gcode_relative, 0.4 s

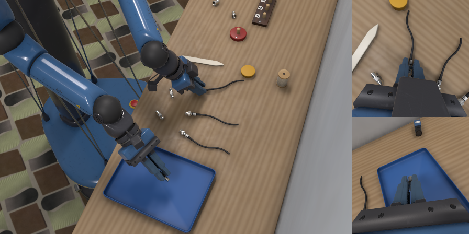R 537 -265 70, 76 -16 -63, -21 -98 -1, 10. L 479 48 24, 44 32 -84, 58 -81 0, 13. Camera 834 -588 1106, -29 41 -86, 86 50 -6

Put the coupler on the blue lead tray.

T1 G91 G1 X-0.2 Y0.3 Z-0.3 A-0.6 B0.1 C0.0 S0.3
T2 G91 G1 X-0.6 Y-0.3 Z-2.9 A0.0 B-0.2 C0.1 S34.0
